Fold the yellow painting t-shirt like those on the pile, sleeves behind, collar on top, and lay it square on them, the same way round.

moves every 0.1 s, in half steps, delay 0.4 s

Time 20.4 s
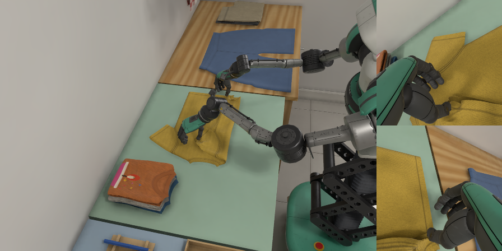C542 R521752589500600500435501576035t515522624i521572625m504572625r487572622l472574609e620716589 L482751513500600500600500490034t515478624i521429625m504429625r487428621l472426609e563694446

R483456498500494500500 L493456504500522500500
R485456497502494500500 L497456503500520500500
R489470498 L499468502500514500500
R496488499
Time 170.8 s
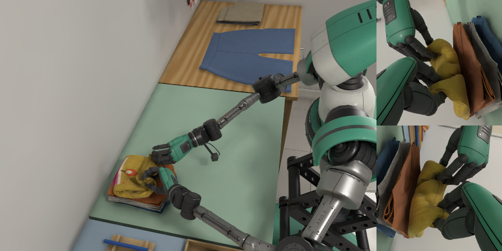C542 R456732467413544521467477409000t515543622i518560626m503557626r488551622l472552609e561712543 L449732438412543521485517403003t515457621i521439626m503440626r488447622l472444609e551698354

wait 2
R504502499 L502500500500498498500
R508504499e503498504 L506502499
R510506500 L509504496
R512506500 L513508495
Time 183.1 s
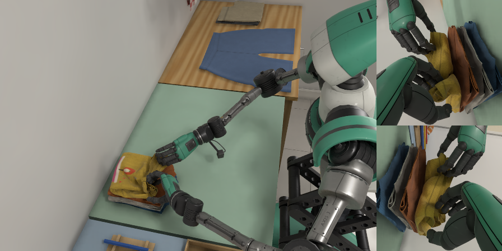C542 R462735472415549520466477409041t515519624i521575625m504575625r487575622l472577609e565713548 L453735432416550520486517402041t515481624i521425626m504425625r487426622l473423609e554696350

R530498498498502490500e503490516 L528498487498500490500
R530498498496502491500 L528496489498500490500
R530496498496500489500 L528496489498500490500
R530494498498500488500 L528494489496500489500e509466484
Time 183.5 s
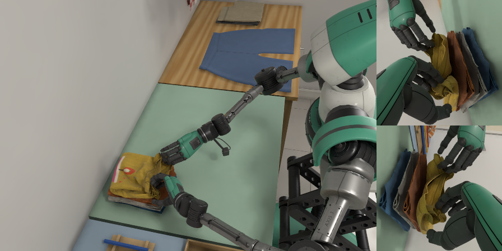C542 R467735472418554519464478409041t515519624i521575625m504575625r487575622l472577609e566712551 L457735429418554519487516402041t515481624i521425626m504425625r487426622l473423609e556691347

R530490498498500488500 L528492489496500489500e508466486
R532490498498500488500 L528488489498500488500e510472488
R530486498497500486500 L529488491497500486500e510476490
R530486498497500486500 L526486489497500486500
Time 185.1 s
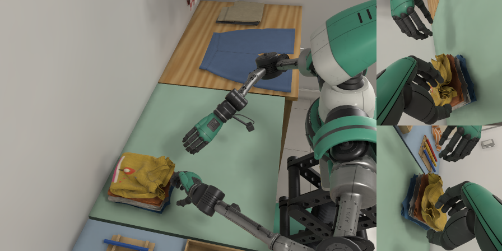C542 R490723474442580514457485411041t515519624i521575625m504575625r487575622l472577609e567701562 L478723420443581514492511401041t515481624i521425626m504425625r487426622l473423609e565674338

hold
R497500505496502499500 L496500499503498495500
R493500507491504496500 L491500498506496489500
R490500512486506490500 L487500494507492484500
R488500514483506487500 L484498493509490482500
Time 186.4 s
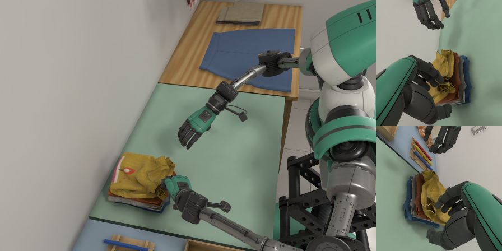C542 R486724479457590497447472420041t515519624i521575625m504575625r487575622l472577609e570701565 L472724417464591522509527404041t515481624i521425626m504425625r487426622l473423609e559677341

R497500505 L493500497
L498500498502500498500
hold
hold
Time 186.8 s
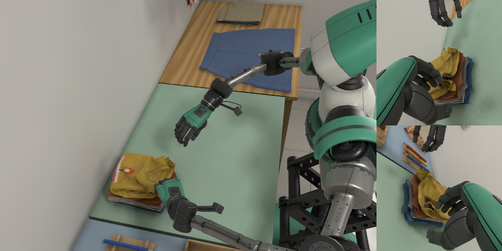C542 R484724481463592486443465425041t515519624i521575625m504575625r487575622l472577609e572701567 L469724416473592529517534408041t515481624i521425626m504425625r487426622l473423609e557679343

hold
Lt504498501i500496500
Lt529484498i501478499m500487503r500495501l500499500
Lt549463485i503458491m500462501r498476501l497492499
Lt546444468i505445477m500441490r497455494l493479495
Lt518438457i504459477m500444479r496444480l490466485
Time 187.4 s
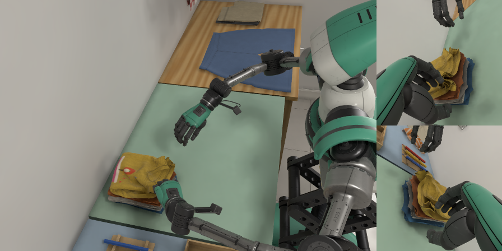C542 R484724481463592486443465425041t515519624i521575625m504575625r487575622l472577609e572701567 L469724416473592529517534408041t515481624i521425626m504425625r487426622l473423609e557679343

Lt493451464i503476482m500467482r497458477l491466480
Lt486472479i501490491l495480486
Lt489489493i501495495m501491491r499491491l498492493
Lt493497500l499495495
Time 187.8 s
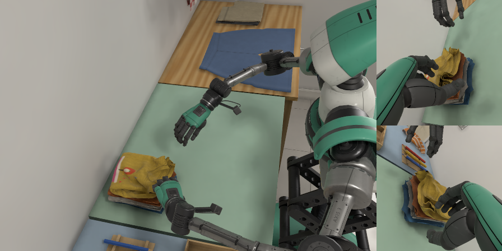C542 R484724481463592486443465425041t515519624i521575625m504575625r487575622l472577609e572701567 L469724416473592529517534408047t570435603i525373611m504374623r485389620l468408606e557679343

Rt504502501i500504501m500500501 Lt496498500
Rt529516498i501519499m500510502r500505500l500501500 Lt498499499
Rt549537486i503542492m500533503r499523501l497509499
Rt546555468i505558476m500563487r497542495l493523493 Lt501500500
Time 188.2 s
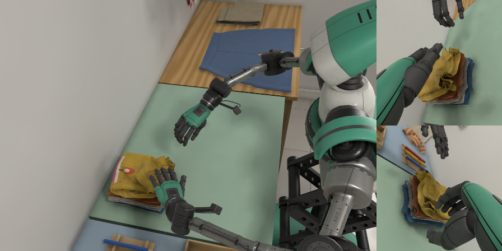C542 R484724481463592486443465425041t515519624i521575625m504575625r487575622l472577609e572701567 L469724416473592529517534408029t558397575i527357598m504349605r482356599l461381589e557679343

Rt518562457m501561477r496553483l491533486 Lt499499500
Rt491551462m501535482r497540481l492531483
Rt485528479i501505495m501512490l496518488 Lt501500500
Rt490511492i501504496m500507493r499510491l498508493
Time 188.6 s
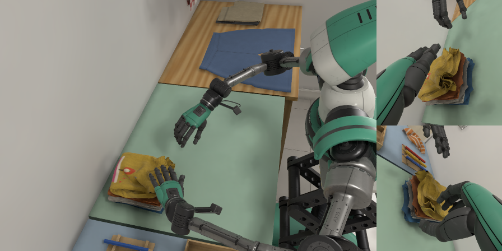C542 R484724481463592486443465425045t556543618i523607622m504599629r487590623l470583609e572701567 L469724416473592529517534408030t556396574i527357597m505347602r482355598l460377586e557679343

Rt495503500i501504495r499507492l499503496
R496502499498500498500l499503496 L496502503502500498500t499500500
R487504496495500497500i500500499l499503496 L491506508503500495500
R479510494493500497500t499500500i500499500e488498492 L486510513505502495500t498499500
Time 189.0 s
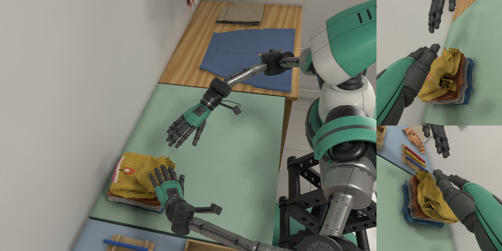C542 R484724481463592486443465425027t558603574i526640601m504649606r483640603l461618591e572701567 L469724416473592529517534408030t557396574i527357597m505347602r482355598l460377586e557679343

R474512493491498498500t500500499i500499500 L481514516505502493500
R470516491491498496500i500504495l500501499 L477516517506502491500
R468520492491496494500 L475518521506502491500t499500500
R466524490489496494500 L475522521508502490500e467516529
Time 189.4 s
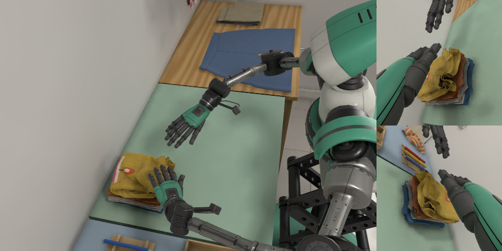C542 R482725481464592483443464426028t555604575i526639602m504653602r482645597l460622586e571701566 L467725417476592531518536408030t557396574i527357597m505347602r482355598l460377586e555681344

R464526491489496496500 L475528521509502492500
R466530490489498496500 L477530520507504493500t501500500
R470532491489498496500 L481534520505504493500
R474538493491498498500 L481538518505502493500
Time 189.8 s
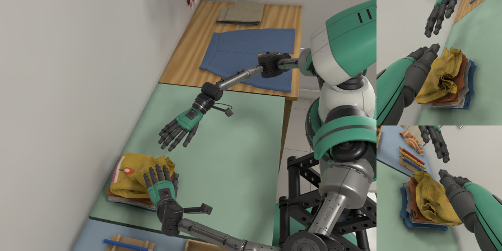C542 R476729479468592476443461427028t555604574i526640601m504653602r482645597l460623585e567702562 L463729421482592536519539410029t555396574i527357597m505347602r482355598l460377586e548685350

R477542494493498497500 L483544517505502493500
R480544493496498499500 L486546515505502495500t501500500
R485542495496498499500 L490546512
R493540497 L495542505t499500500
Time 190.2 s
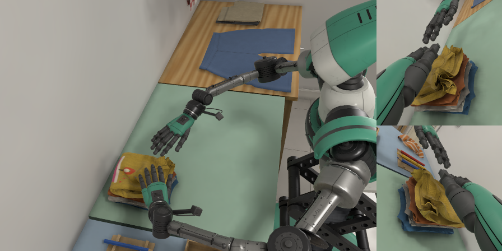C542 R469736477471591469443458429028t556604574i526641601m504653602r482645597l460623585e564705556 L458736425488591540519542411030t556396574i527357597m505347602r482355598l460377586e542689356

R498534500i500499500 L498534502500500500500t497499500
R502528502i501503496 L502528498
R505526503 L503524495t499500500
R505522505 L504520491
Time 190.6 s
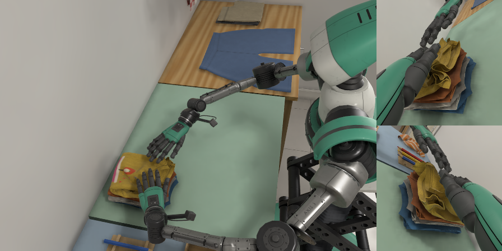C542 R466744475473590466444457430028t556604574i526641601m504653602r482645597l460623585e563709551 L456744428491590543519544412030t557396574i527357597m505347602r482355598l460377586e539695363

R507518505 L504518491
R509514506i500503496 L504514491
R509512506i500499500 L506510491
R509508506i500503496 L506506491
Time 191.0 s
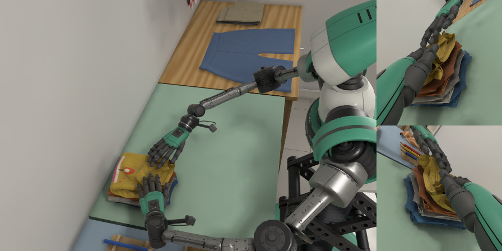C542 R467750476473590466444456430028t556604574i527641601m504653602r482645597l460623585e564711550 L457751427491590543519544412029t555396574i527357597m505347602r482355598l460377586e539697364

R509506504 L506506491
R509504502 L505504493
R504502501
hold
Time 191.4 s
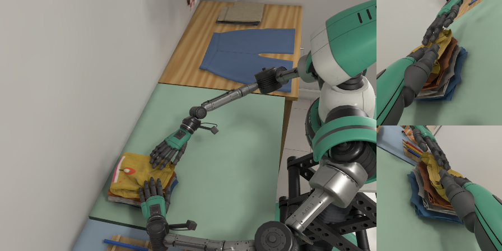C542 R468753477473590466444456430028t556604574i526639602m504653602r482645597l460623585e566712551 L457753425491590543519544412030t555396574i527357597m505346602r482355597l460377586e540698363

Ri500499500
Ri500503496
hold
Lr501501501
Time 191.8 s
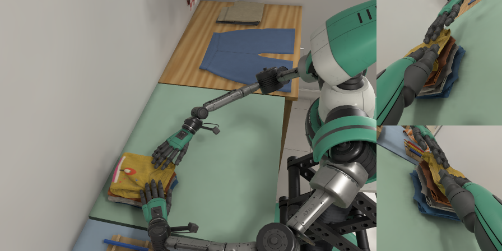C542 R469753478473590466444456430029t556604574i526641600m504653602r482645597l460623585e567713552 L458753424491590543519544412030t555396574i527357597m505346602r482355597l460377586e541698363

hold
Ri500499500
Ri501503497
hold
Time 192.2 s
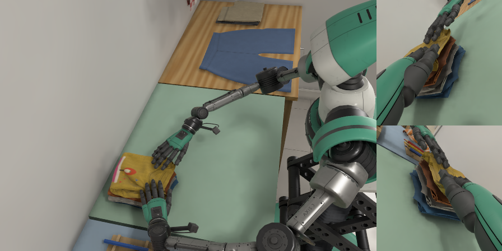C542 R469753478473590466444456430029t556604574i526641600m504653602r482645597l460623585e567712552 L458753424491590543519544412030t555396574i527357597m505346602r482355597l460377586e541698363

hold
Ri500500499
Ri500500499
Ri500500499
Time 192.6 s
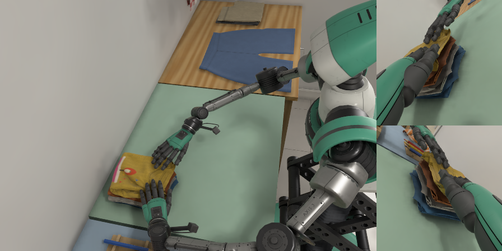C542 R469753478473590466444456430029t556604574i527642599m504653602r482645597l460623585e567712552 L458753424491590543519544412030t555396574i527357597m505346602r483355597l460377586e541698363

Ri500503496 Lr500501501
hold
R500502500 L500502500
R500504500
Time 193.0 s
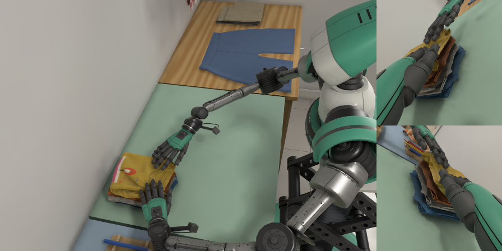C542 R469753478473590466444456430028t556604574i526640601m504653602r482645597l460623585e567712552 L458753424491590543519544412030t555396574i527357597m505346602r482355598l460377586e541698363

R500506500 L502504500
R500506500 Lr500500501
R502506500
R502504500 L500502498
R500504500 Lm499501501
R500506500 L500504500r500501501
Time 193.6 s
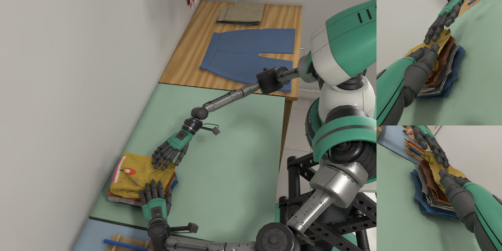C542 R469755478473590466444456430028t556604574i526640601m504653602r482645597l460623585e567713551 L458754424491590543519544412030t555396574i527357597m505346601r482355597l460377586e541698363

R500506500 Lr500501500
R500506500
R500506500i500500499 L500502500r500501500
R502506500i501504495 Lr500501499
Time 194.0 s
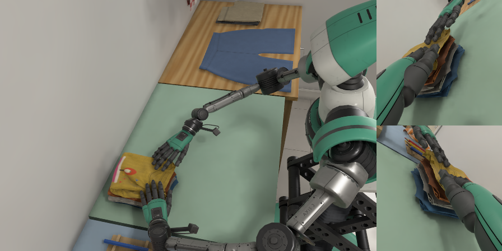C542 R469755478473590466444456430028t556604574i526641601m504653602r482645597l460623585e567713551 L458754424491590543519544412030t555396574i527357597m504346602r482355597l460377586e541698363

R500506500i501504493 L500504500r500501499
R500506502i501505493 Lm501500501r500501498
R500504500i500501496 Lr500500497
Ri500501496r500500501 Lr500497492
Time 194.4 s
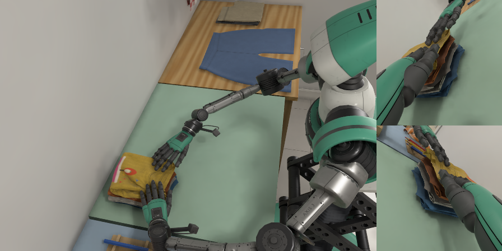C542 R469757478473590466444456430028t556604574i526640601m504653602r482645597l460623585e568714551 L458755424491590543519544412030t555396574i527356597m504347602r482357600l460377586e541699363

Ri500501497 Lr500497494
Ri500500501 Lm500501500r500498497
Ri500500502 Lm500501500r500500501
Rr501499501 Lm500501499r500501504
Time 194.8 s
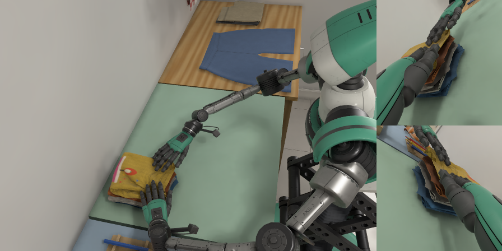C542 R469757478472590466444456430030t556604574i527643596m504654602r482646596l460623585e568714550 L458755424491590543519544412030t555396574i527356597m505346602r482356596l460377586e541699364

Lm500501499r500502504
R500492500 L500492500m500501499r500504506
R500480500r500499501 L500484500m500501498r500501503
R500468500 L500474500500502500500
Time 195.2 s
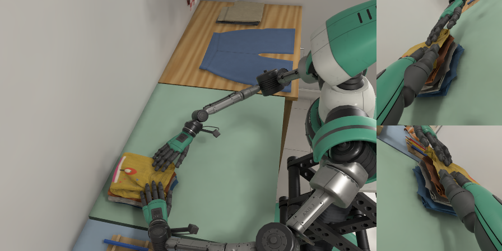C542 R469757478472590466444456430030t556604574i527644596m504654602r482646597l460623585e568714550 L458755424491590543519544412029t555396574i527357597m505348604r482354593l460377586e541699364

R500458500500498500500 L500468500m500496492
R500452500r500500499 L500460500m500497497
R500446502 L502456500m500500501r500500499
R505444503r500501499 L501452496m500502504r500500499
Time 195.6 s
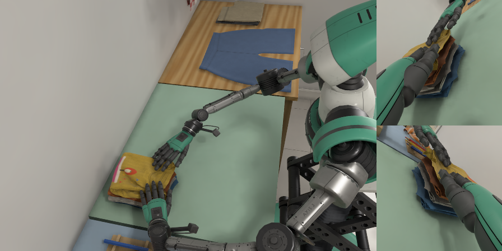C542 R469755478473590466444456430030t556604574i527644597m504653602r483645598l460623585e567713552 L458753424491590543519544412028t555396574i527357597m505350605r482355597l460377586e541698363

R509440504 L503450493m500501502
R521446512 L508450486m500499500
R530448519 L514454479m500499499
R535460526e526478542 L517460472e517474472
